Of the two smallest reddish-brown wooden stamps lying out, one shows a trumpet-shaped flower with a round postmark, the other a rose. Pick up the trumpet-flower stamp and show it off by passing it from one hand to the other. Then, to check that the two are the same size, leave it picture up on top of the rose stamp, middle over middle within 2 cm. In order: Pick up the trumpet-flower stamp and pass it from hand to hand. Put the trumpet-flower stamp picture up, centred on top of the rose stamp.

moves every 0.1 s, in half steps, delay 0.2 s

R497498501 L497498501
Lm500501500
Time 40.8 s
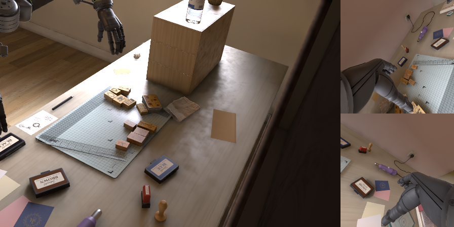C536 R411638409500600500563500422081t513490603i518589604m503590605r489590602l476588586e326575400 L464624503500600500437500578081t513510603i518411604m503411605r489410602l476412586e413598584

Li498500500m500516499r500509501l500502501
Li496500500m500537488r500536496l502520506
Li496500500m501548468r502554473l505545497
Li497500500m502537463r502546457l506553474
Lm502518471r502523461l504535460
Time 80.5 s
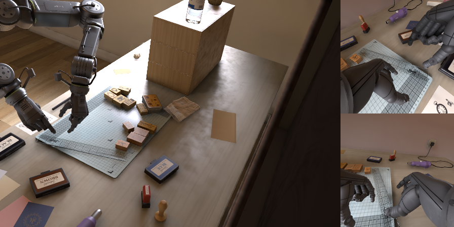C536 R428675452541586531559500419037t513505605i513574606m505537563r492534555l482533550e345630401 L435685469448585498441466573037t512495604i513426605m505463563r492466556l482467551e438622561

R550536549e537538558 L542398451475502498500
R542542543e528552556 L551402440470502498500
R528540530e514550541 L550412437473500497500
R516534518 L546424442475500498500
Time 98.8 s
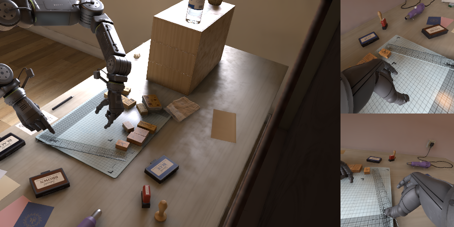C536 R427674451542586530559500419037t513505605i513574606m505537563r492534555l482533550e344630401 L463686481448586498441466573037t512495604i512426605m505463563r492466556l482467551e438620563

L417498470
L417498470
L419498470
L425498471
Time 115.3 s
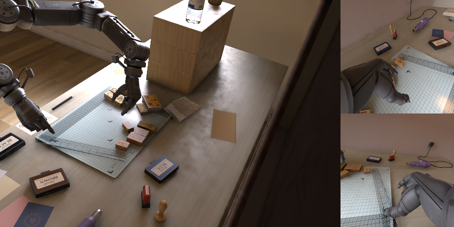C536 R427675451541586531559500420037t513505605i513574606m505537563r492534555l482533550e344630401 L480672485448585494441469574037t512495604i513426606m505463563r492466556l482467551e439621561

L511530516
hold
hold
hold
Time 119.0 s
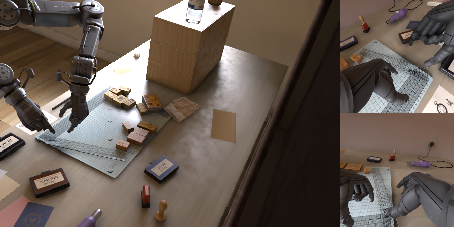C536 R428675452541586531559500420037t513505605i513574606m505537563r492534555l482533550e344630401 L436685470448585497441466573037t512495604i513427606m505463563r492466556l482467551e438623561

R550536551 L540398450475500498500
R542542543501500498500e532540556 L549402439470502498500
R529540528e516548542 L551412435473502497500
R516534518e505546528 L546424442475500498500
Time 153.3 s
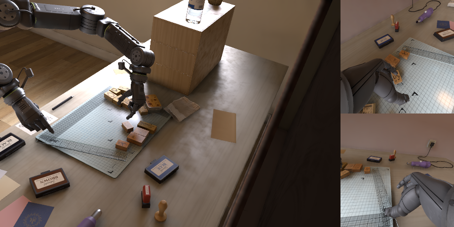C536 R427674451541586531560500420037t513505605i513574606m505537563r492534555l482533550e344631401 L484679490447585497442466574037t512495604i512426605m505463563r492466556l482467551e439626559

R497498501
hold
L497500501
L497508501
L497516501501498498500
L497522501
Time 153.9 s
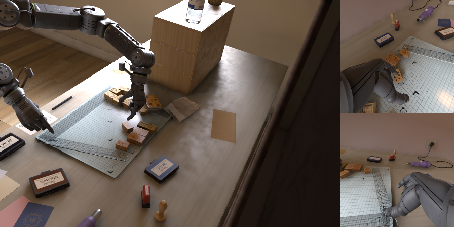C536 R427674452541586531560500420037t513505605i513574606m505537563r492534555l482533550e344631401 L484680490447585498442466573037t512495604i512426605m505463563r492466556l482467551e439626559

L497526501
L496524500
L496520500
hold
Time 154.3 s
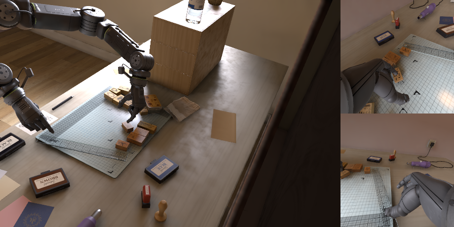C536 R427674452541586531560500420037t513505605i513574606m505537563r492534555l482533550e344631401 L484684490448585498441466573037t512495604i512426605m505463563r492466556l482467551e439627559

hold
L488504497i500499500
L478504495
L462504487
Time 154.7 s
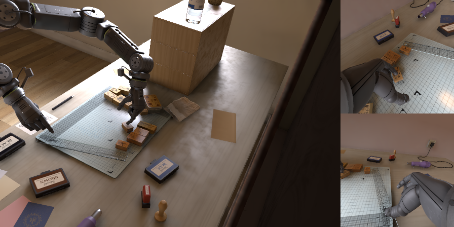C536 R426674452541586531560500420037t513505605i513574606m505537563r492534555l482533550e344631401 L484685490448586497440466573037t512495604i513427605m505463563r492466556l482467551e439628558

L448504483i500498500
L434504477
L425504473i500497500
L421500471i500499500
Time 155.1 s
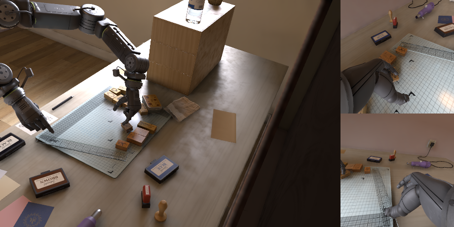C536 R426674452541586531560500420037t513505605i513574606m505537563r492534555l482533550e344631401 L479686488449586497440467573037t512495604i513427605m505463563r492466556l482467551e439626560

L417496470
L417496470i500501500
L417496470
L417498470
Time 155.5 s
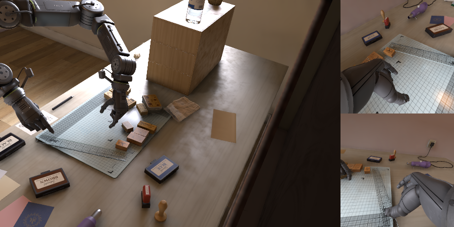C536 R427674452541586531560500420037t513505605i513574606m505537563r492534555l482533550e344631401 L467686483448586498440466573038t512495604i513425605m505463563r492466556l482467551e438622562

L417498470
L417498470
L417498470
L417498470
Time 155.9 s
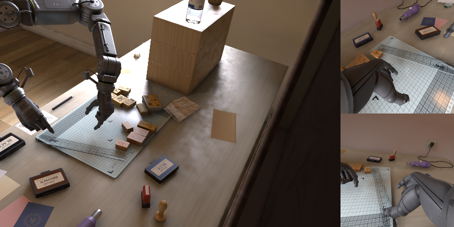C536 R427674452541586531560500420037t513505605i513574606m505537563r492534555l482533550e344631401 L455686478448586498440466573037t512495604i513426605m505463563r492466556l482467551e437620563

L419498470
L427498472
L436498476
L450498480
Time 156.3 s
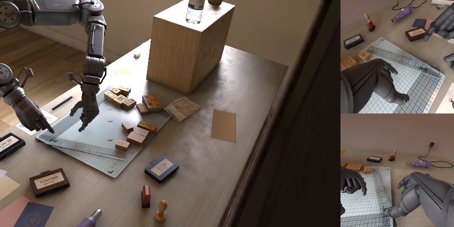C536 R427674452541586531560500420037t513505605i513574606m505537563r492534555l482533550e344631401 L443686473448585498440466573037t512495604i513426605m505463563r492466556l482467551e437621563

R499500502 L464496486
R509502510e513490510 L480478491
R521506522e526494525 L493456490
R538516539500502500500e540498542 L511426481491500500500
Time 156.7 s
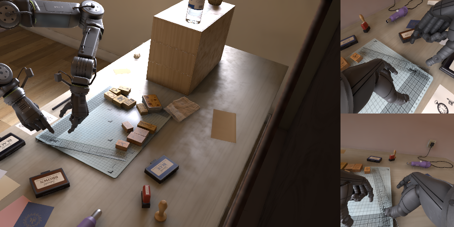C536 R427674452541586531560500420037t513505605i513574606m505537563r492534555l482533550e344631401 L435686470448585498441466573037t512495604i513426605m505463563r492466556l482467551e438624562

R549526548e545514555 L526406466483500499500
R549536548e541532560 L541398448475502498500
R540542542e530540555 L552400438471502496500e514518478
R528540530e517542540 L550412437473502497500
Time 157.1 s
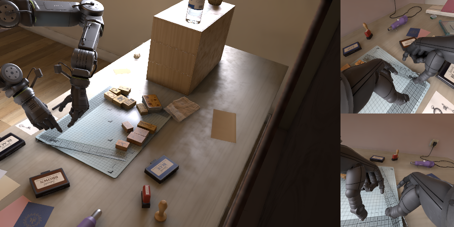C536 R433677457541586531559500419037t513505605i513574606m505537563r492534555l482533550e349631406 L437675466448585493440470574037t512495604i513426605m505463563r492466556l482467551e438622562

R516534518e510538531 L548424442475500498500
R507522510e502528516 L536440455479500497500
L525454468486500498500
L513470482
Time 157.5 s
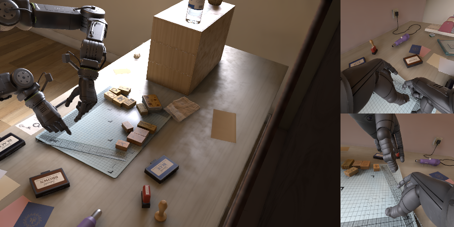C536 R437684462541586530559500419037t513505605i513574606m505537563r492534555l482533550e353637413 L446662457450585482441481578037t512495604i513426605m505463563r492466556l482467551e440626558

hold
hold
hold
hold
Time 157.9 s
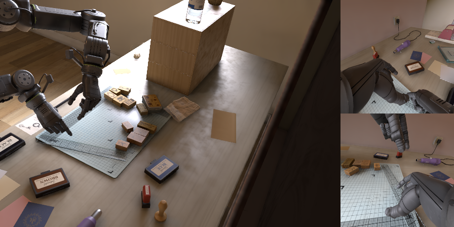C536 R438685462541586530559500419037t513505605i513574606m505537563r492534555l482533550e353639414 L449657453450584478441485579037t512495604i513426605m505463563r492466556l482467551e441628555

R492486494 L511502514
R482474487 L528506530504498502500
R467462472 L553512554508498501500
R452456461 L570518573513500501500
R449458453 L583522585515500500500
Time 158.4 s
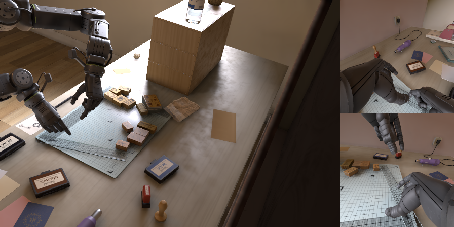C536 R436683461541586530559500419037t513505605i513574606m505537563r492534555l482533550e352638413 L451658456450584478440485579037t512495604i513426605m505463563r492466556l482467551e441627556

R451464454e463466446 L586528591515500500500
R460472462e469464456 L588534592515500500500
R468478473e481462470 L586542591515500500500
R479486484500500500500e488474482 L584552588517500501500
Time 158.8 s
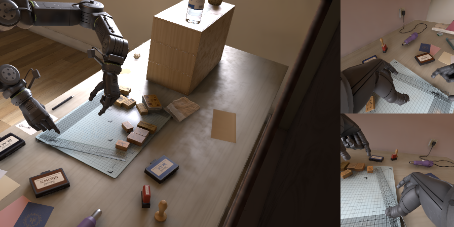C536 R429676454542586530559500419037t513505605i513574606m505537563r492534555l482533550e347634405 L464662469449585485440478577037t512495604i513426605m505463563r492466556l482467551e439621561

Re495484491 L579560583517500501500
L567564571517500501500
L554566557514500502500
L537558540511500500500
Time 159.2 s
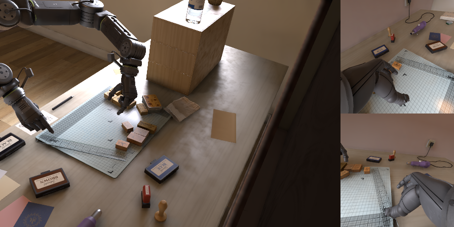C536 R426674452542586530559500419037t513505605i513574606m505537563r492534555l482533550e344630401 L477670483448585492441471575037t512495604i513426605m505463563r492466556l482467551e438620562

L523546528
L511530516505500498500
hold
hold
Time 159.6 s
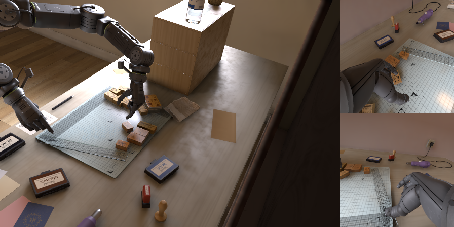C536 R426674452541586530559500419037t513505605i513574606m505537563r492534555l482533550e344629401 L483679489447585496441467574037t512495604i513426605m505463563r492466556l482467551e439625560

hold
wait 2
L496506498
L496514498502500501500
L498522499
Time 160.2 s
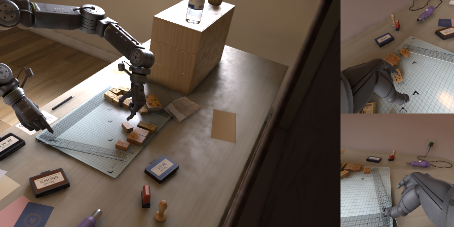C536 R426674452541586530559500419037t513505605i513574606m505537563r492534555l482533550e344629401 L484680490448585497441466573037t512495604i513426605m505463563r492466556l482467551e439626559

L497524501
L497522501
L497518501
hold
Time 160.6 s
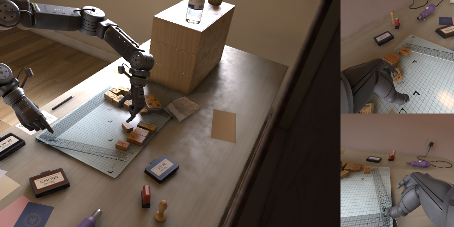C536 R426674452541586530559500419037t513505605i513574606m505537563r492534555l482533550e344629401 L484683490447585498441465573037t512495604i513426605m505463563r492466556l482467551e439627558

L496506500
L488502497
L478502495
L464502488
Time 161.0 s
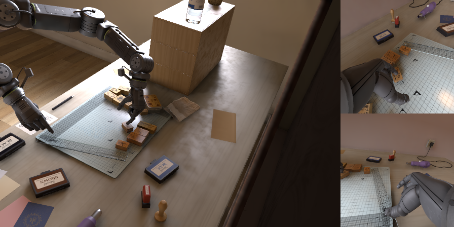C536 R426674452542586530559500419037t513505605i513574606m505537563r492534555l482533550e344629401 L484685490448585498441466573037t512495604i513427605m505463563r492466556l482467551e439628558

L448502483
L435502478
L425502473i499498500
L421498471i499499500
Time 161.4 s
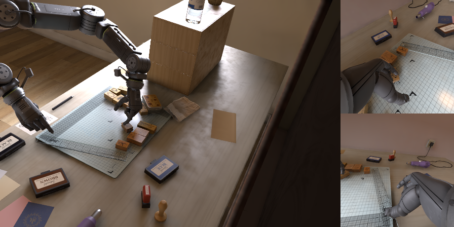C536 R426674452541586530559500419037t513505605i513574606m505537563r492534555l482533550e344629401 L480685488448585497441466573037t512495604i513427605m505463563r492466556l482467551e439626560

L417496470
L417496470i500501500
L417498470
L417498470
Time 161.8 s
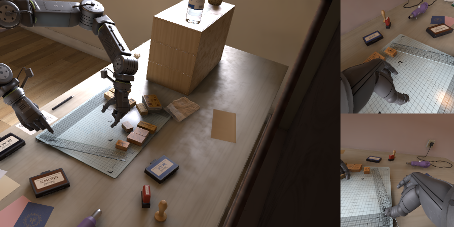C536 R426674452541586530559500419037t513505605i513574606m505537563r492534555l482533550e344629401 L469686484448585498441466573038t512495604i512426605m505463563r492466556l482467551e438622562

L417498470
L417496470
L417496470
L418498468
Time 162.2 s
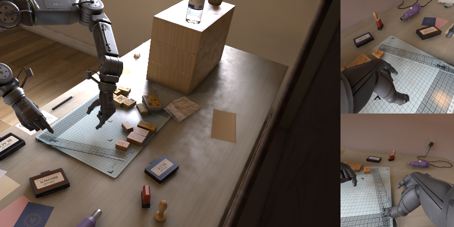C536 R426674452541586530559500419037t513505605i513574606m505537563r492534555l482533550e344629401 L456686479448585498441466573037t512495604i512427605m505463563r492466556l482467551e437620563

L420498469
L425498471
L436498476
L451498482
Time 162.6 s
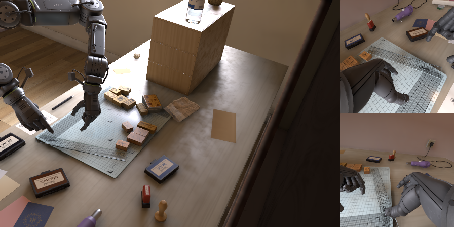C536 R426674452541586530559500419037t513505605i513574606m505537563r492534555l482533550e344629401 L444686474448585498441465573037t512495604i512427605m505463563r492466556l482467551e437621563

R499500502 L464494486
R509502510 L478478490
R521508522 L491454490497500501500
R538516539 L511426481491500500500
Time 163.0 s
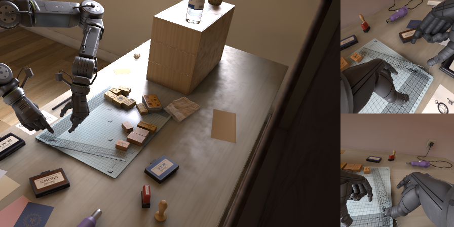C536 R426674452541586530559500419037t513505605i513574606m505537563r492534555l482533550e344629401 L436686470448585498441466573037t512495604i512427605m505463563r492466556l482467551e438624562

R550526549 L527406468483500499500
R550536549e542538563 L543398449475500498500
R543542541e529552557 L554402439473500497500
R528542530e516550542 L553412436473500497500
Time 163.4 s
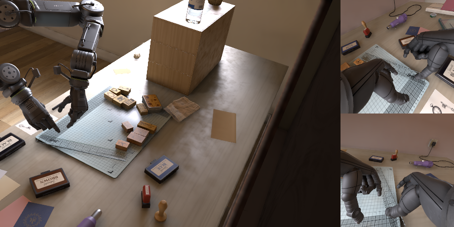C536 R431677456541586531559500419037t513505605i513574606m505537563r492534555l482533550e349631406 L436677467448585495441468574037t512495604i512427605m505463563r492466556l482467551e438622562

R516534518e508538530 L548424442475500498500
R507522510 L536440455479500497500
L525454468484500497500
hold
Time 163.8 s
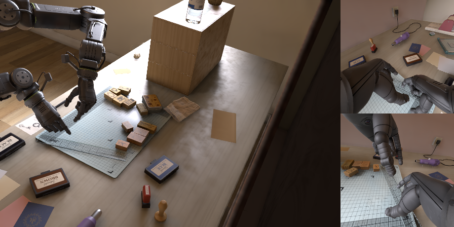C536 R437683462541586531559500419037t513505605i513574606m505537563r492534555l482533550e352638413 L445663458449584483441480578037t512495604i512427605m505463563r492466556l482467551e440627558

L506484492
hold
hold
hold
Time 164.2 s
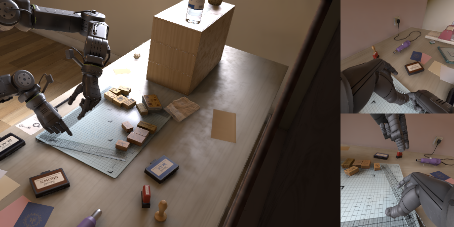C536 R438685462541586530559500419037t513505605i513574606m505537563r492534555l482533550e352639414 L449657453450584477440486579037t512495604i512427605m505463563r492466556l482467551e441629555

hold
R492488494 L510502513502498501500
R482474487 L526506529505494502500
R467462472 L549512552510490502500
R453456459 L567518571514486502500
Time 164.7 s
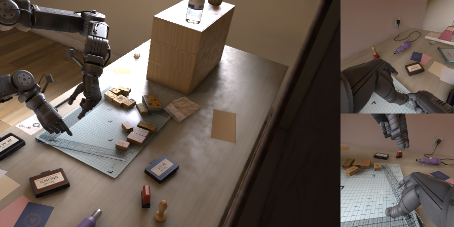C536 R438684462541586530559500419037t513505605i513574606m505537563r492534555l482533550e352639414 L449657454450584477440486579037t512495604i512427605m505463563r492466556l482467551e441629555

R449458453 L578524585514484502500
R451462454e463468446 L583530589516484503500
R459472464e471462456 L585536590516482503500
R468478473e483460470 L584542588516482503500
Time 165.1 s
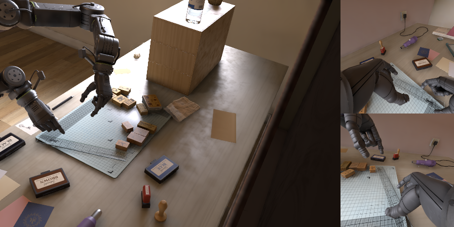C536 R432679457542586530559500419037t513505605i513574606m505537563r492534555l482533550e348636407 L458660463450584479436480574037t512495604i512427605m505463563r492466556l482467551e439622560

L580552586516482503500
R489492491 L575560582516482503500
L565566571517484501500
L552566556514486502500
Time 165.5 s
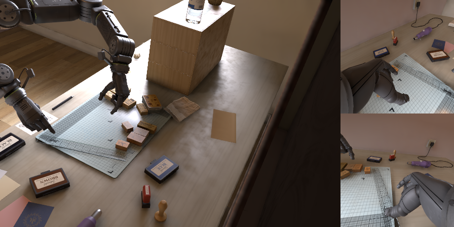C536 R427675452542586530559500419037t513505605i513574606m505537563r492534555l482533550e344630401 L471666477449584481430473566037t512495604i512427605m505463563r492466556l482467551e437616564

L535558540511490500500
L521544527507492499500
L509528515504496500500
hold
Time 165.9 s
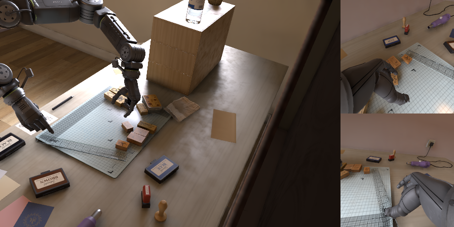C536 R427675451542586530559500419037t513505605i513574606m505537563r492534555l482533550e344630401 L481676487449585483425467558037t512495604i512427605m505463563r492466556l482467551e437617564

hold
hold
hold
hold
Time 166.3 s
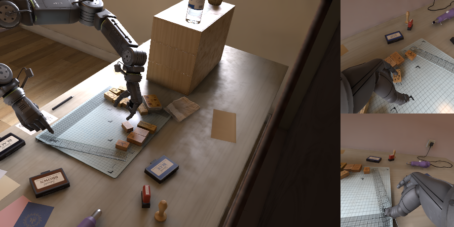C536 R426674451541586530559500419037t513505605i513574606m505537563r492534555l482533550e344629401 L482680489449585484425465556037t512495604i512427605m505463563r492466556l482467551e437619563

L497506501501500498500
L497514501
L497522501
L497526501
L497524501
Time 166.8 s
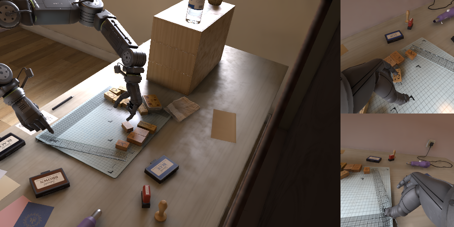C536 R426674451541586530559500419037t513505605i513574606m505537563r492534555l482533550e344630401 L482682489450585484424466556037t512495604i512427605m505463563r492466556l482467551e437619563

L497520501
hold
hold
L490502498i500499500
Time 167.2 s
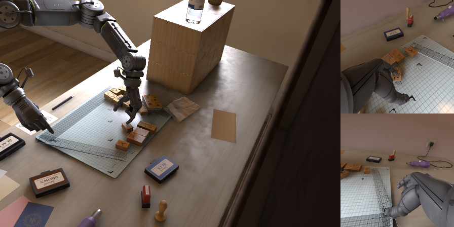C536 R426674451541586530559500419037t513505605i513574606m505537563r492534555l482533550e344630401 L482685489450585484424466556037t512495604i512427605m505463563r492466556l482467551e438621563

L479502493
L464502488
L449502482i500498500
L434502477
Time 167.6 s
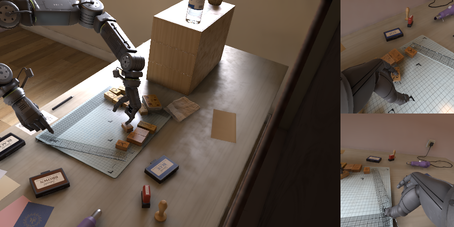C536 R426674451541586530559500419037t513505605i513574606m505537563r492534555l482533550e344630401 L481685488451585484424466556037t512495604i512427605m505463563r492466556l482467551e437621563

L425504473
R497498501 L419500470500500500500
L419498470i500501500
L417498470
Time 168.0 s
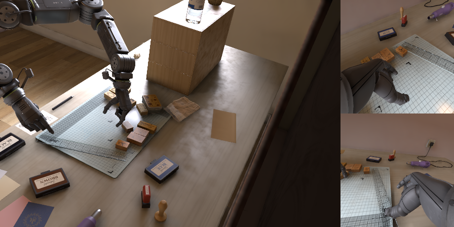C536 R427675451541586530559500419037t513505605i513574606m505537563r492534555l482533550e344630401 L472686484450585484424466555038t512495604i513426605m505463563r492466556l482467551e437617564

L417498470
L417498470
L417498470
L417498470
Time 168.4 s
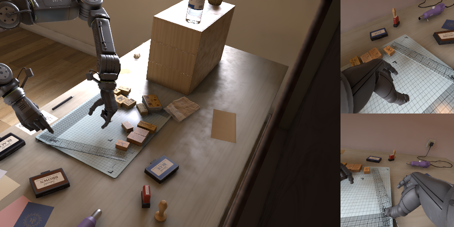C536 R426674451541586530559500419037t513505605i513574606m505537563r492534555l482533550e344630401 L460686479451586484424466555037t512495604i513427605m505463563r492466556l482467551e436615565

L417498470
L417498470
L419498470
L425498471
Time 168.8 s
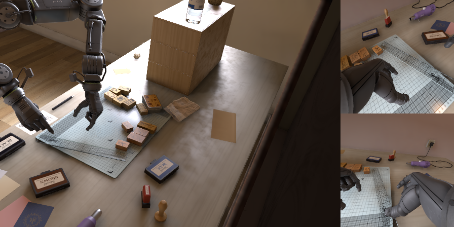C536 R426674451541586530559500419037t513505605i513574606m505537563r492534555l482533550e344630401 L447686474451586484424466555037t512495604i513427605m505463563r492466556l482467551e436616565

L436498476
L451498482
L464496486
L478478490
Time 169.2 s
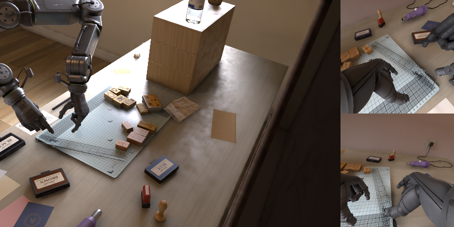C536 R426674451541586530559500419037t513505605i513574606m505537563r492534555l482533550e344630401 L436686470451586484424466555037t512495604i513427605m505463563r492466556l482467551e437620563

R499500502 L493456490
R509502510 L513426482492506499500
R521506522 L529406469484512497500
R538516539500498500500 L547398453476516494500
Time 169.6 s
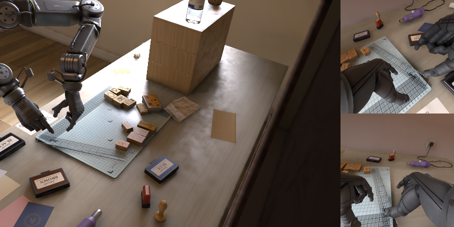C536 R427675452541586530559500419037t513505605i513574606m505537563r492534555l482533550e344630401 L433683468451586484424467556037t512495604i513427605m505463563r492466556l482467551e437622563

R548526550 L557402442472518494500
R548536550e539538559 L559412441472518494500
R540542542e528552554 L553424445476516494500e514536469
R528540530e516550542 L541438457480512496500e512528473
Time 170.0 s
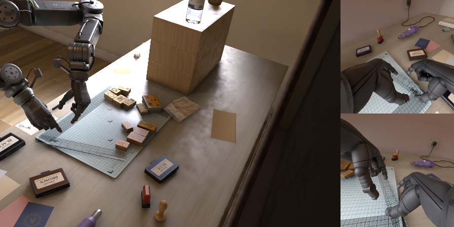C536 R432677457541586531560500420037t513505605i513574606m505537563r492534555l482533550e349631406 L441668461452585478428476565037t512495604i513427605m505463563r492466556l482467551e438621562

R515534520 L527454468485508495500
R507522510499500497500 L514470482
hold
L501492498498502499500
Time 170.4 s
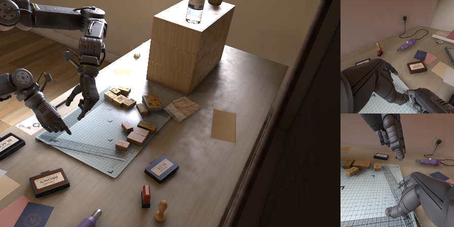C536 R437684462541586531560500420037t513505605i513574606m505537563r492534555l482533550e352638413 L448658454452584473432484572037t512495604i513427605m505463563r492466556l482467551e440626558

R497500501
L498498499
hold
hold
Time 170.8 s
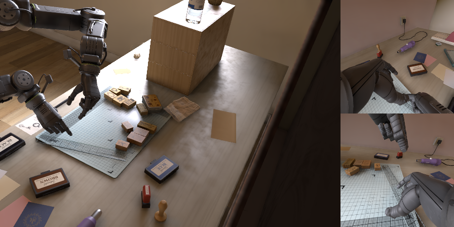C536 R438685462542586531560500420037t513505605i513574606m505537563r492534555l482533550e352639414 L448657454452583472433485573037t512495604i513427605m505463563r492466556l482467551e440627557

R492486494 L511502514502498501500
R482474487 L528504530505496502500
R467462472 L551510553510492502500
R453456459 L567516571512492503500
R447458452 L577522583514490502500
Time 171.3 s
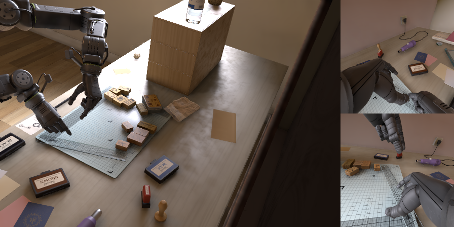C536 R437683462542586531560499420037t513505605i513574606m505537563r492534555l482533550e352638413 L450658455452583473432485572037t512495604i513427605m505463563r492466556l482467551e440626558

R450462456e461468445 L584528588514490502500
R459472464e472464459 L585536588516490503500
R470478474e481462470 L585542588516490503500
R481486483e490472483 L580552586516490503500
